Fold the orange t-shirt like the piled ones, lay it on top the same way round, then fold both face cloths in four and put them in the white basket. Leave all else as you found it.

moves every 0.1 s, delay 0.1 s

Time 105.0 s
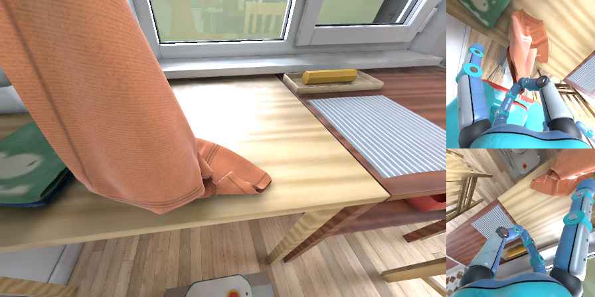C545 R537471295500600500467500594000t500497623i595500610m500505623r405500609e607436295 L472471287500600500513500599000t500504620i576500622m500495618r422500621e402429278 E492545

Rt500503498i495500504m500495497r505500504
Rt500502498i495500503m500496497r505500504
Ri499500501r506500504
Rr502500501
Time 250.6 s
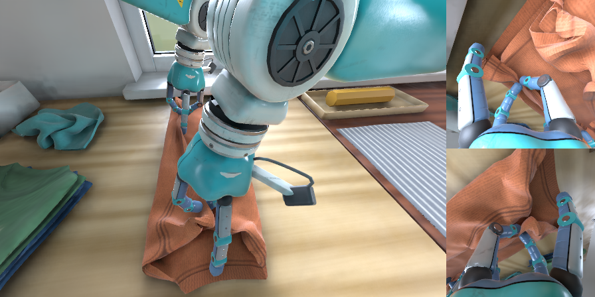C545 R492557279472596491409471471000t500492620i575500622m500505618r419500620e578506300 L474559344474597499595526517000t500507621i576500622m500495618r424500622e448482289 E492545

R501500500501500500500
R500499499
hold
Ri501500499 Lt500476480
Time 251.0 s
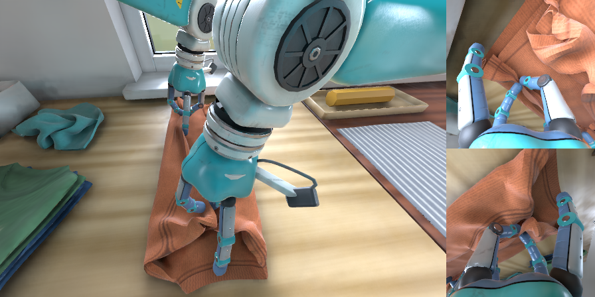C545 R493558279472596492409471471000t500492620i575500622m500505618r419500620e578506299 L475559344475597500595524517000t500507621i576500622m500495618r424500622e448482289 E492545

R502498500t500517487i506500497m500477482 L502498500t500482487i505500497m500523482r495500498
R505498500t500503498i512500494m500496498r491500494 L505498500t500497497i512500493m500505497r486500492
R506498500t500486502i516500491m500516504r485500489 L506498500t500513502i515500491m500485504r484500491
R506498500t500490503i512500492m500514505r487500490 L507497499t500510503i515500490m500487505r486500491
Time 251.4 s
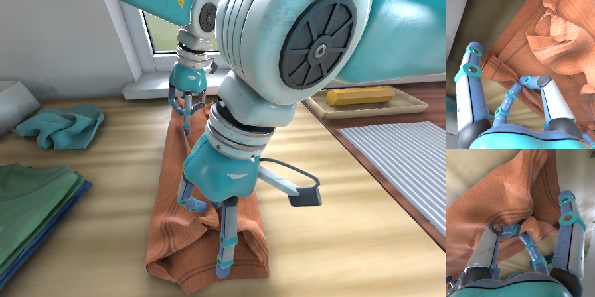C545 R494557279472596492409471471001t500491621i581500620m500505619r418500619e579506299 L476559344475597500595524517000t500508621i580500620m500495619r419500619e449482289 E492545

R507497500t500483503m500522505r493500494 L507497500500500498500t500515503i511500492m500481505r490500493
R507496500t500491501m500512502r496500496 L508497501501500496500t500507501m500490502
R507495500i503500497 L510497500501500495500
R507494500t500499500i503500497 L511496500501500495500
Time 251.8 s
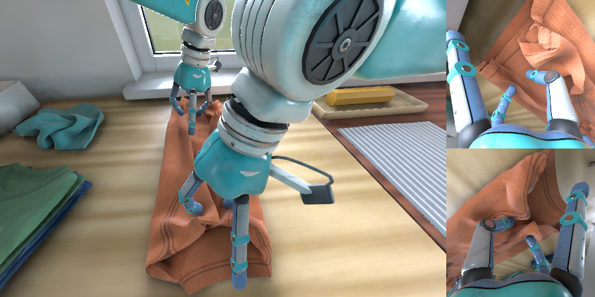C545 R497557279472596492409471471036t500475624i591500613m500524623r406500610e582505299 L479558344478598500596522517031t500522623i596500609m500479623r405500610e451483288 E492545

R507493500i503500497 L511495501500500496500
R507491501i503500497 L510494501500500496500
R507487502 L509490498501500495500
R506485502 L505486497501500495500
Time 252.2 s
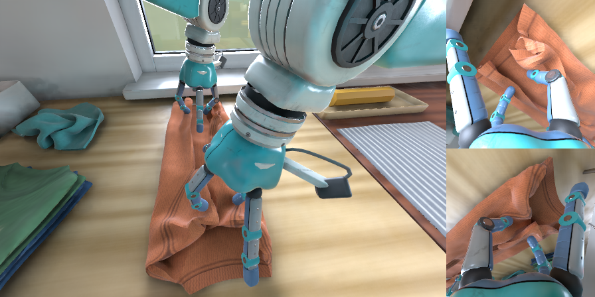C545 R500554279472596492409471471039t500474623i590500614m500526623r404500608e585503300 L484557345485599500597515517033t500523623i596500608m500477623r404500608e452482288 E492545

R503489501 L502489497
L501495498
hold
R500499499
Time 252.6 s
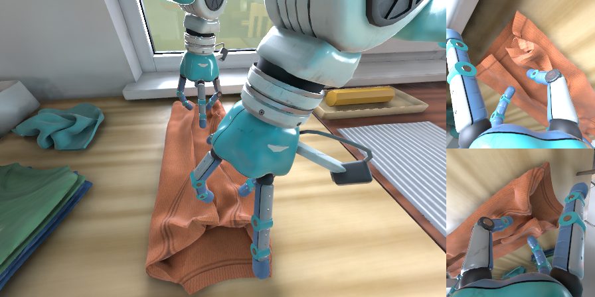C545 R501550280472596492409471471039t500474623i590500614m500526623r404500608e587501301 L485553344489599501598511517033t500523623i596500608m500477623r404500608e447479290 E492545

hold
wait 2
R502495503500499499500 L497494498500499499500t500501500
R505490508501498497500t500499500m500501500 L493489496500497498500t500502500m500498500
R507485512502498496500 L489484494500496498500
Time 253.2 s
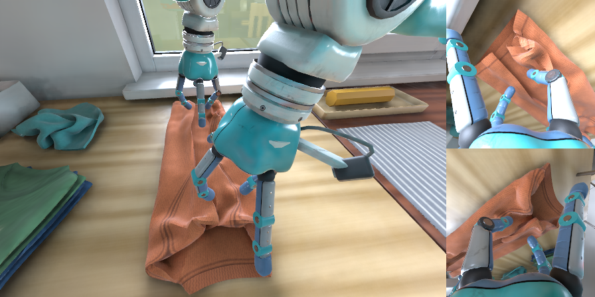C545 R502549281473596492409472470039t500474623i590500614m500526623r404500608e587500301 L484552344490599501598510519033t500523623i596500608m500477623r404500608e446478290 E492545

R510483515502497495500t500498500m500501500 L487482492500495497500t500503500m500496500
R514483521503496494500m500501500 L484480490500493497500m500497500
R515484524503495493500 L480481489500491497500t500502500
R516488526503494493500 L479484488500490497500
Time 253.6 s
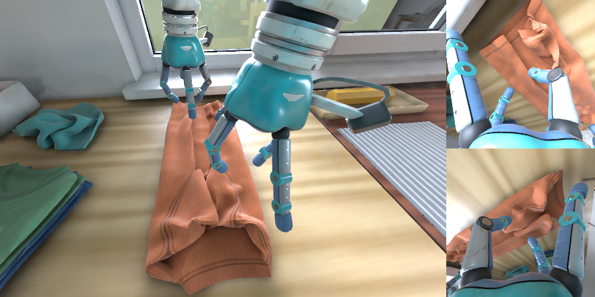C545 R507542289481598494409480464042t500472623i590500614m500527623r404500608e588492304 L478545340494600501596506527040t500526623i596500608m500474623r404500608e433471292 E492545

R517491527503492494500m500501500 L479487488500490498500t500501500m500499500
R519493527503492495500 L479489488500489499500
R520494528502492495500 L479490488500489498500t500501500m500499500
R520495529502492495500 L478492488500489498500
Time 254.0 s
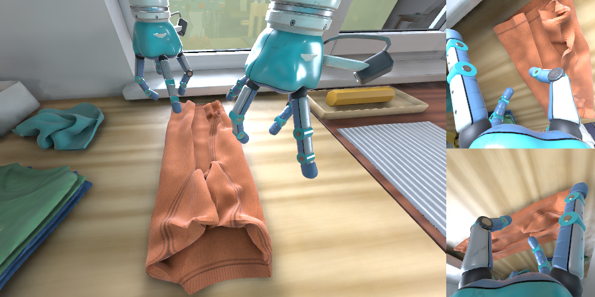C545 R515539301490599496412490454043t500472623i590500614m500528623r404500608e592484305 L469540336497600501591503542042t500527623i596500608m500473623r404500608e419465292 E492545

R520496529503492495500 L478493488500489499500t500501500m500499500
R518497526503493496500 L481495490500491499500
R516497523502494497500 L484496491500492499500
R513498518501495497500 L487498493499494499500
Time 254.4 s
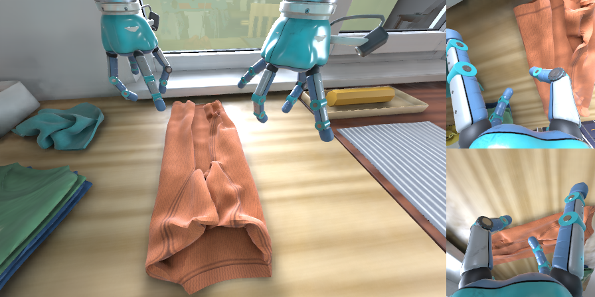C545 R524538313497600499417497444043t500472623i590500614m500528623r404500608e597480305 L460537331499600501583500555043t500528623i596500608m500472623r404500608e408462289 E492545

R510499513501497497500 L490498495500496499500
R505499506 L495498497500498500500
R502498501501499500500 L498498498500499500500
hold
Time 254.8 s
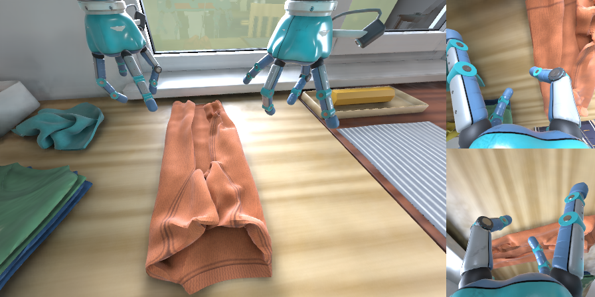C545 R527537318500600499420500440043t500472623i590500614m500528623r404500608e598478304 L457537330500600500580500560044t500528623i596500608m500472623r404500608e403461287 E492545

hold
hold
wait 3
R500498499e500502501 L500498499e500500500
Re500504502 Le500502500
